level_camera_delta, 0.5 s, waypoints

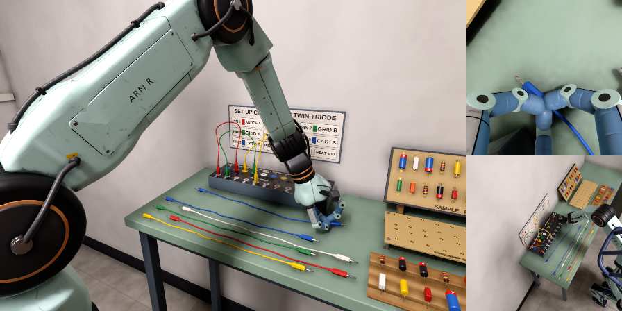R 242 417 603, 46 88 -6, -88 47 9, 1, tips 0 -8 129, 10 2 132, -6 3 132. Base. Camera 428, -1 34 94, 100 3 0

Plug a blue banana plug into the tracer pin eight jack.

R498475497500500500499t500506497i487496490m514493489
